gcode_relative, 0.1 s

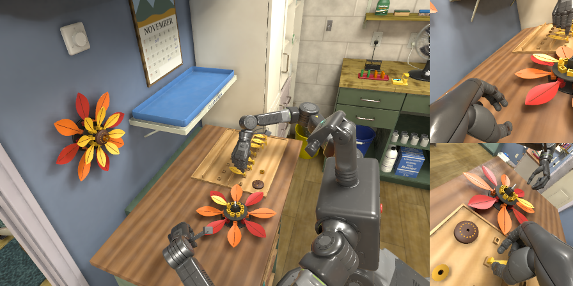R 494 -194 62, -1 -2 -100, -1 100 -2, 7, tips 15 31 124, 15 63 125, 7 44 74, -10 40 66, -21 39 60. L 533 248 63, -8 -37 -93, -78 60 -17, 26, tips 15 -26 124, 24 -68 126, 6 -67 125, -10 -40 66, -21 -39 60. Base. Camera 145 752 920, 38 -73 -57, -90 -42 -6

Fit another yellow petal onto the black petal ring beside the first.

T1 G91 G1 X-0.2 Y-0.5 Z-4.0 A0.0 B0.0 C0.0 S7.0
T2 G91 G1 X0.0 Y0.0 Z0.0 A0.0 B0.0 C0.0 S26.5
